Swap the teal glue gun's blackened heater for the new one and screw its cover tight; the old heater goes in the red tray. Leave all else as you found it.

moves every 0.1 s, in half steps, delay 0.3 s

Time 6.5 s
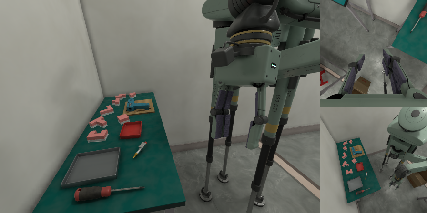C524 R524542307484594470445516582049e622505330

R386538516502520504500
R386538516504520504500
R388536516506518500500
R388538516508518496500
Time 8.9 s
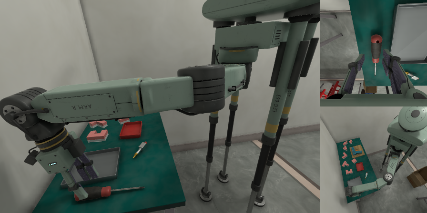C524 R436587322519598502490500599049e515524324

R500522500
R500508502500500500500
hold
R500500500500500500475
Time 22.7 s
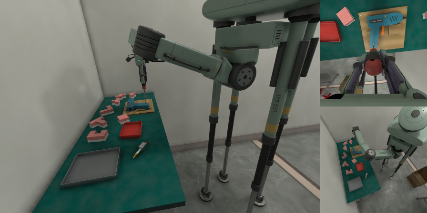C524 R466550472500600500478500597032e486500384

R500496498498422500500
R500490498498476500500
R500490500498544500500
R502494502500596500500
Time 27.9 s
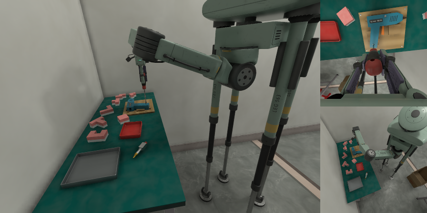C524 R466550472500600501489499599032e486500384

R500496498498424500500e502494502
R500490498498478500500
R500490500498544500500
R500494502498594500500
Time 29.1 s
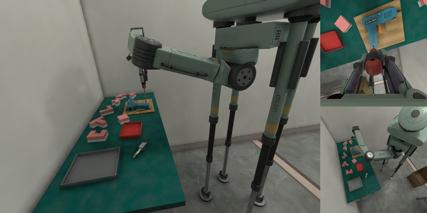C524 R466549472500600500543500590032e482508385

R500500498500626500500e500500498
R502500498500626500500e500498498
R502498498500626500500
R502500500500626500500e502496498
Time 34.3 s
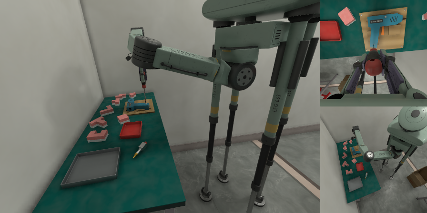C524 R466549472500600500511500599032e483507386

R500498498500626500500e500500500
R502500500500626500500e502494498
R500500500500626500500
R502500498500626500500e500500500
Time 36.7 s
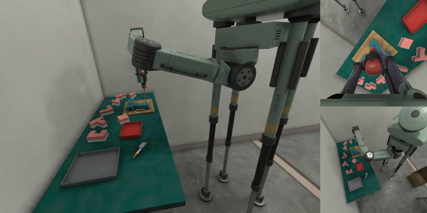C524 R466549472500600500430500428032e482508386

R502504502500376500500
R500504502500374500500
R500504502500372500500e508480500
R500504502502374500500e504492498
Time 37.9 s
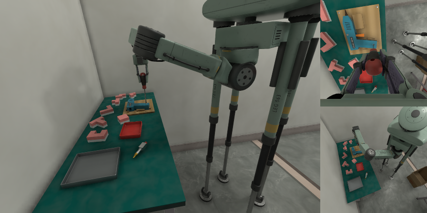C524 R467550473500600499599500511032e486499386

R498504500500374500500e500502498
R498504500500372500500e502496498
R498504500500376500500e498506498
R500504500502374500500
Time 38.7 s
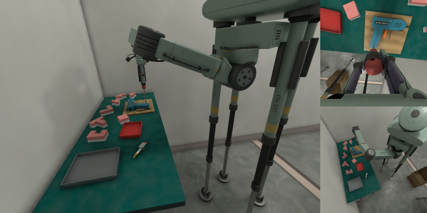C524 R466550473500600499467500594032e486499386

R500490500502478500500
R498490502500544500500
R500494502500594500500
R500498502500622500500
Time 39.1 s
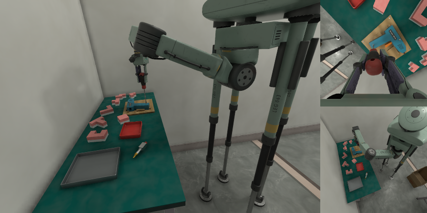C524 R466549473500600500415500553032e487497385

R500500500500624500500
R500500500500624500500
R502500502500624500500
R502500500500624500500
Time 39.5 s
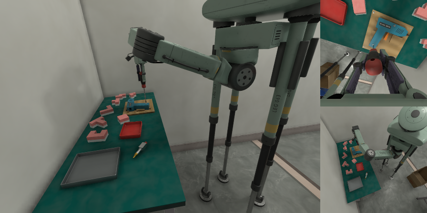C524 R466548473500600500467500594032e485501386

R502500500500626500500
R500500500500626500500
R502500500500624500500e500498500
R502500500500624500500
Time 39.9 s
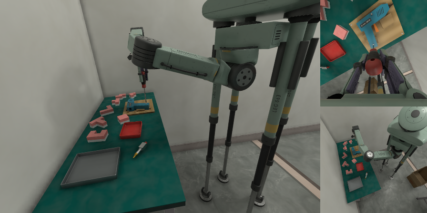C524 R466548473500600500562500579032e482508386

R502500500500626500500e504490496
R500502500500624500500e502494498
R500498498500624500500
R500498498500626500500e500500498
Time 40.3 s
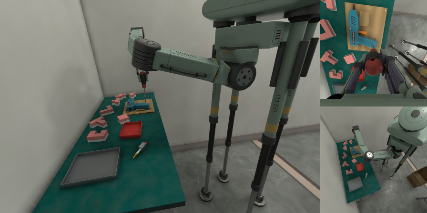C524 R467548473500600500599500512032e482509387

R500500498500624500500e502496498
R500500498500624500500
R500500500500624500500e500500500
R498500500500628500500e502494498
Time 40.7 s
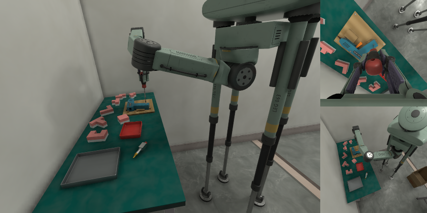C524 R466548473500600500563500422032e482508386

R498498498500626500500
R500500498500624500500e500498500
R500500500498618500500
R500498500498576500500
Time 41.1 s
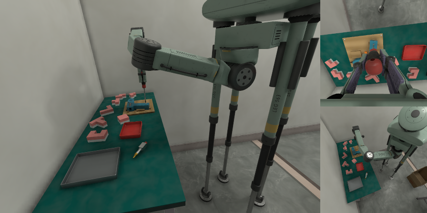C524 R466548473500600500491500400032e482508386

R500500500500530500500
hold
hold
R502498500500500500500
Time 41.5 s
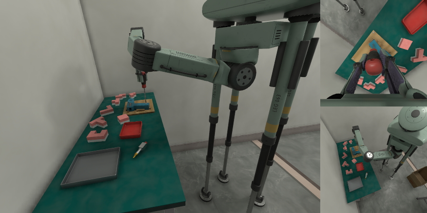C524 R466548472500600499431500428032e482509386

R504500500
R504506498
R502512498500492500500
R500510500500452500500e504490496
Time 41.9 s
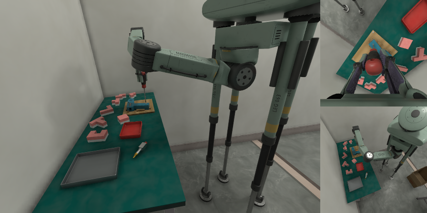C524 R466548472500600500430500428032e482509386

R500506500500406500500e508476496
R500504500500380500500
R500504500500374500500
R500504502500372500500
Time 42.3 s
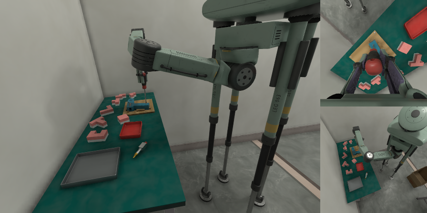C524 R467550472500600500447500415032e482509386

R500504502500372500500
R500504502500374500500e506484500
R500504502500372500500e504492500
R500504500500372500500e500500502
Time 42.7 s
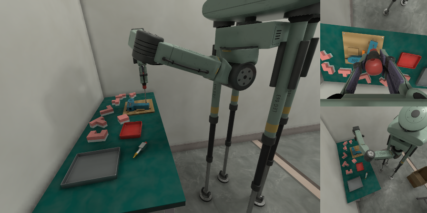C524 R467550472500600500543500410032e485501385

R500504500500376500500e500502500
R500504500500376500500e498504502
R498504500500374498500e498504502
R498504500500372498500e500496502
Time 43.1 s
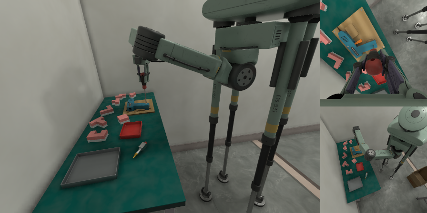C524 R467550473500600500595500468032e486500385

R500504500500376498500e498504502
R500504500498376500500
R500504500500374500500e496508502
R500504500500372498500
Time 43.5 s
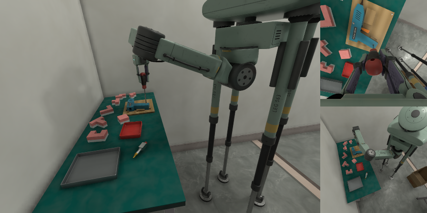C524 R467550473500600500584500554032e486500385

R500504500500376498500e498506500
R500504500500374498500e498506500
R500504500500376500500e500502500
R500504498500376500500e498504498
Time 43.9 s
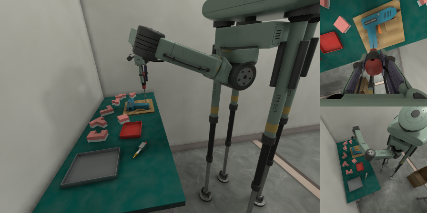C524 R466550473500600500510500600032e486500385

R500502498500384500500
R500496498500424500500
R500490500500478500500
R500490502500544500500
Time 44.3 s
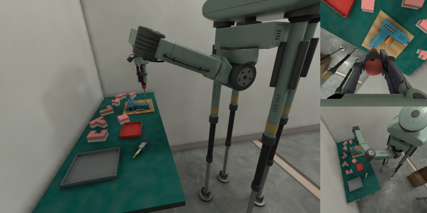C524 R466550472500600500423500563032e486499385

R500494502500596500500
R500500502500620500500e484538506
R502500502500622500500e490526504
R502500502498626500500
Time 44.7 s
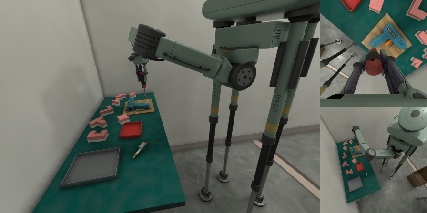C524 R466548473500600500429500571032e486499385

R502498500498626500500
R500500500500626500500
R500500500500624500500
R502500500500626500500e498504500
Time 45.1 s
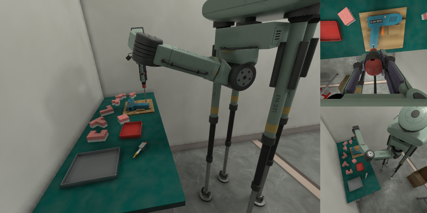C524 R467548473500600500510500599032e484504386

R502500500500626500500
R502500498500626500500e498506500
R502500500500628500500e502496498
R500498500500626500500
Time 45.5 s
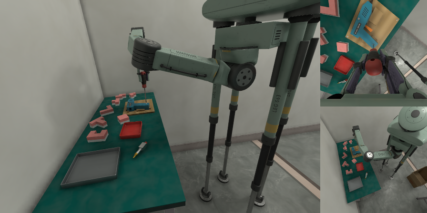C524 R467548473500600500589500545032e482508386

R500498498500624500500e500500498
R500502498500624498500e502496498
R500500498500624500500
R500498498500626500500e502494498
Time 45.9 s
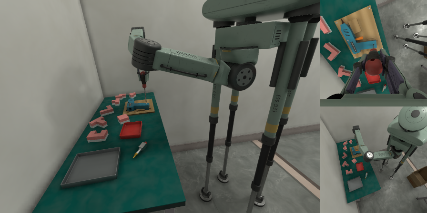C524 R467548473500600500591500458032e482509386

R500500498500626500500e502492498
R498500498500626500500
R500500500500626500500e500502500
R498500500500626500500e500498502
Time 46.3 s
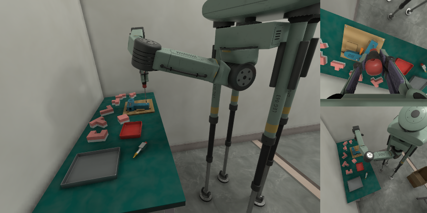C524 R467548472500600500524500403032e483507386

R498498500500618502500
R500500500500576500500
R500500500498530500500
hold
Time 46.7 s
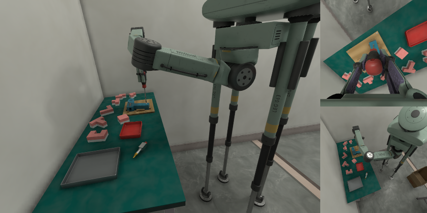C524 R467548472500600500449500414032e483508386

hold
R500508500
R500514500502494500500
R500510500502454500500
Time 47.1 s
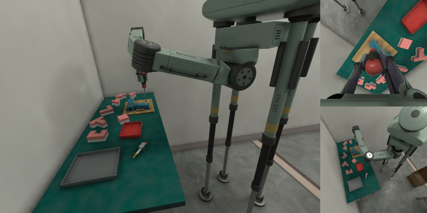C524 R467548472500600499430500428032e482509386

R502504500500408500500
R502504502500382500500
R502504502500376500500
R500504502500376500500
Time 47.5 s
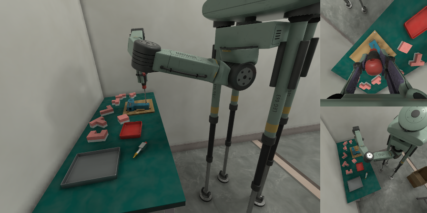C524 R467550472500600500447500415032e482510386

R500504500500378498500
R500504500502376500500
R500504502500380500500e508484496
R500504502500378500500e502496502
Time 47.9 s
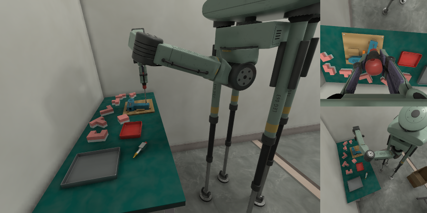C524 R467550473500600500531500405032e484504385

R500504502500378500500e500498502
R500504500500378500500e498504500
R498504500502378500500
R498504500500378500500e498506500
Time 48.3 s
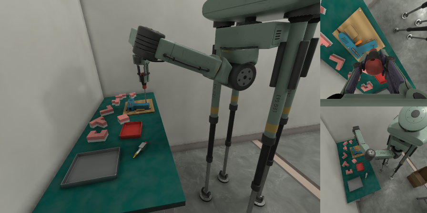C524 R467550473500600500593500462032e486500385

R498504502500378500500
R498504502500376500500e496508502
R498504500500378500500e498506498
R500504500500376500500e498506498
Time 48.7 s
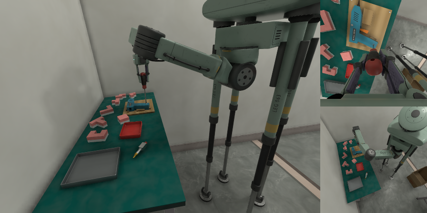C524 R467550473500600500588500547032e486499385

R500504500500380500500e500502498
R500504500500378500500e502498498
R500504498500378500500e498506498
R500504498500376500500
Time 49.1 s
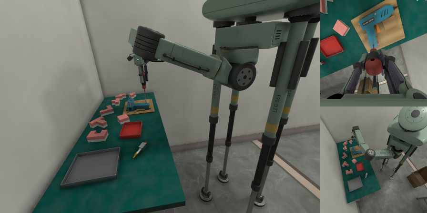C524 R466550473500600500521500598032e485500385

R500504498500380500500e498506498
R500504498500378500500e498504498
R500504500500386500500
R500504500500428500500
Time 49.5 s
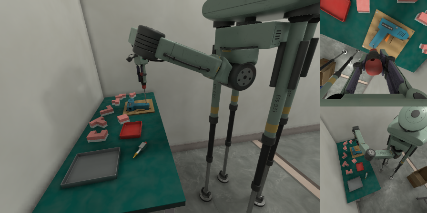C524 R466550473500600500439500579032e486499385

hold
hold
hold
R500488500500520500500
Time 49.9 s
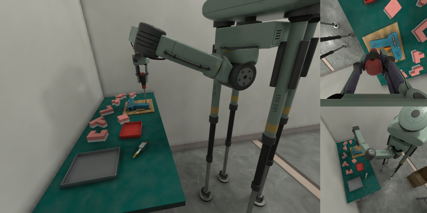C524 R466550473500600500403500525032e487497385

R500476500500542500500
R498470502500568500500
R494478502500588500500
R488486506500598502500
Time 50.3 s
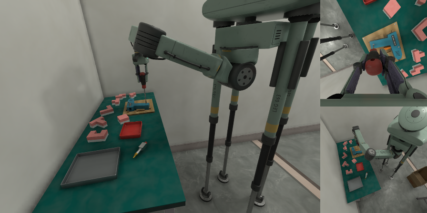C524 R466548472500600500406500533032e486498385

R484494506502600504500e488528508
R482498506502598504500e486532510
R480500506500598504500
R478500508498600504500
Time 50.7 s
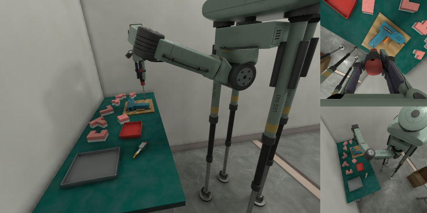C524 R464544473499600501451499587032e485501387

R478500508498600504500
R478500508500600504500
R480500506500600506500
R480500508498600506500e498502510
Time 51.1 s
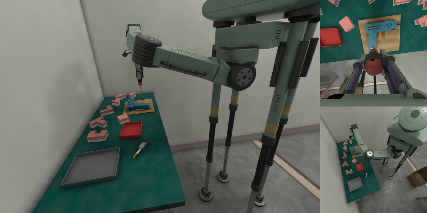C524 R460544475497600502519499598032e483506389

R478500510496600504500e502492512
R476500510496600504500
R478500508496596504500
R476500508496598504500
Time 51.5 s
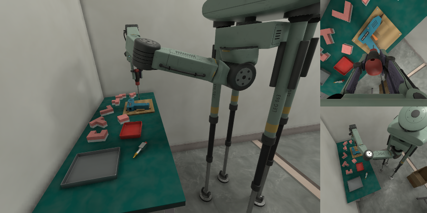C524 R456544476496600503573501568032e482508390

R476500508496600504500
R476500508496600504500
R474500510496598502500e504490516
R474500510494598502500e504486522
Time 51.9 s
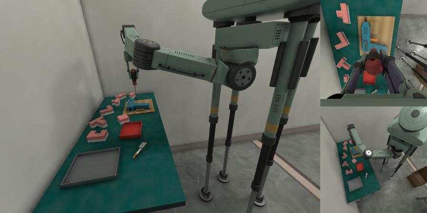C524 R451544478496600503600504505032e482509394

R472498510494600502500
R474498510496598500500
R472500512496600500500
R472500512496600500500
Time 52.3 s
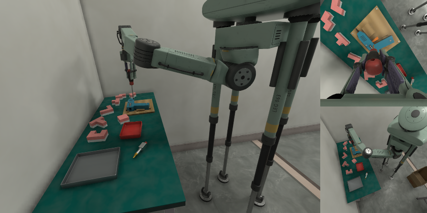C524 R445544480496600502573504432032e482508399

R472500510496600500500
R472500510496598500500
R474506510498594498500
R480518508498570498500
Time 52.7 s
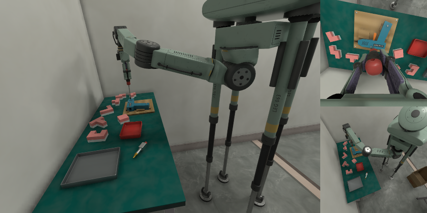C524 R440544482498600501520502402032e482509404

R486528506498538500500
R492522502500516502500
hold
hold
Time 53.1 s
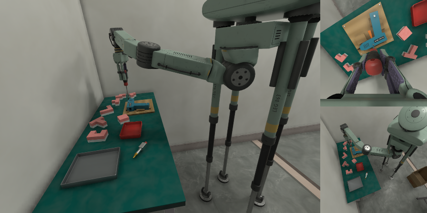C524 R435548484500600500462500407032e482511412

hold
R502500502
R504502504
R504508502
R502514500500492500500
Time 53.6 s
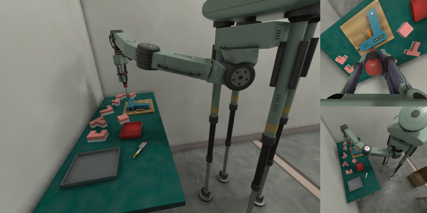C524 R435549484500600500460500408032e482512411

R500512500500452498500
R502504500500406498500
R502504502500380498500
R502502502500374500500
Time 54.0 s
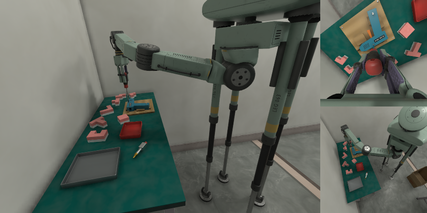C524 R435550485499600500462500407032e482513410

R500502502500376500500
R500502500500376498500
R500502500500374498500
R500502500500372500500
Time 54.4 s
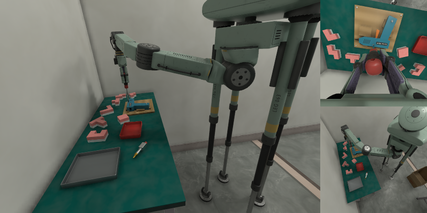C524 R435550485499600500537500407032e482512411

R500502500500372500500
R500502500500376498500e500504504
R498502500500374498500
R500502500500374498500
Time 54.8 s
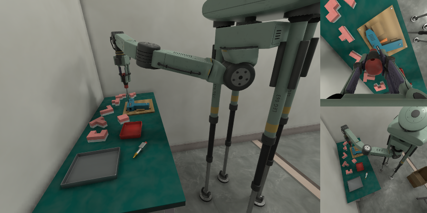C524 R435550485499600500596501471032e482511411

R500502500500376498500
R500502500500376498500
R500504500500376498500
R500504500500376498500
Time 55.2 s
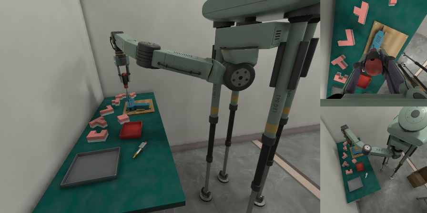C524 R435550485499600500582500557032e482510411

R500504500500374498500
R500504500500374498500
R500504500500374500500
R500504498500374500500
